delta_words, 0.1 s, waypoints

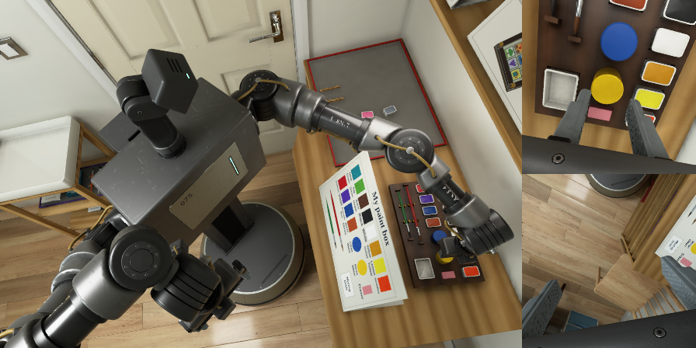R -181 689 63, 0 100 0, 67 0 74, 110. L 386 1082 214, 0 100 0, 100 0 8, 41. Base. Camera 1178, -14 90 42, 99 16 0

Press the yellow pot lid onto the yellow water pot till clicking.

R left 3 up 1 away 1 tipaway 0 L left 2 up 36 tipnear 1 open 20 B499500500
